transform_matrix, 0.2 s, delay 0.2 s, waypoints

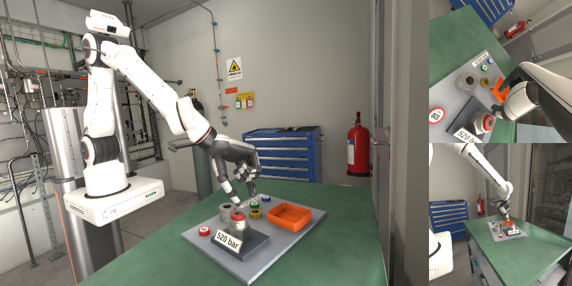R 617 129 118, 35 -4 -94, 15 99 1, 26, tips 21 33 176, 21 100 178, 9 60 99, -14 57 88, -30 56 80. Base. Camera 915 -379 364, -60 79 -14, 80 59 -10
matrix: -0.925 0.150 0.349 0.617 0.143 0.989 -0.044 0.129 -0.352 0.010 -0.936 0.118; gripper: 0.026; thumb: 0.021 0.033 0.176; index: 0.021 0.100 0.178; middle: 0.009 0.060 0.099; ring: -0.014 0.057 0.088; little: -0.030 0.056 0.080
base: 0.000 0.000 0.000

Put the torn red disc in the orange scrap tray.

matrix: -0.912 0.213 0.352 0.620 0.200 0.977 -0.073 0.089 -0.359 0.004 -0.933 0.135; thumb: 0.022 0.033 0.176; middle: 0.009 0.060 0.103; ring: -0.014 0.057 0.091; little: -0.030 0.056 0.084
